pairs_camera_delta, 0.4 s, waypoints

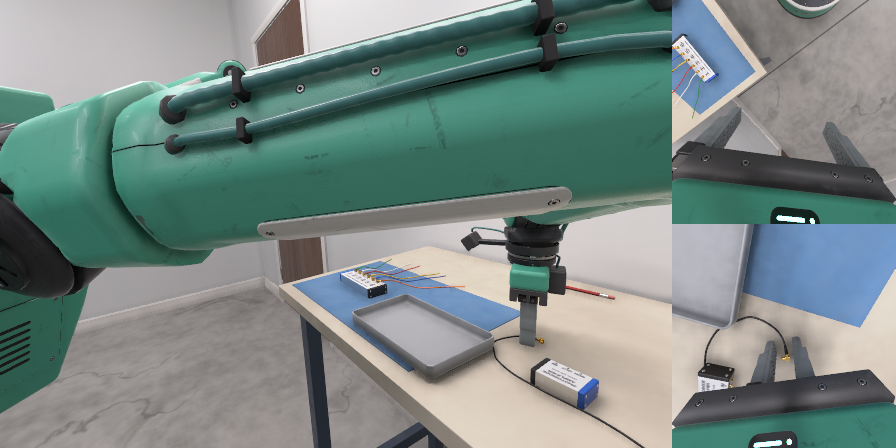R 309 175 515, 7 98 18, 55 -19 82, 21. L -233 -147 815, 7 98 18, -96 2 27, 110. Camera 300, -8 -98 -18

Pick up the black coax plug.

R: position x=+1 y=-1 z=+2 rotation rx=+0.1 ry=+0.0 rz=+0.0 grip=-21 | L: position x=+0 y=+0 z=+0 rotation rx=+0.0 ry=+0.0 rz=-0.1
